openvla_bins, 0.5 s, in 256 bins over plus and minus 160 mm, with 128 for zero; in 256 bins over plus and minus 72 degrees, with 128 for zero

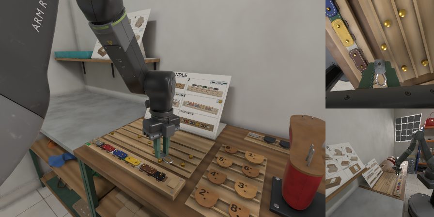R -3 143 517, 0 95 33, 81 -19 55, 21. Base. Camera 381, -1 -94 -35

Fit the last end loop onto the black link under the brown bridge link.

130 155 91 130 102 117 30 128 128 128
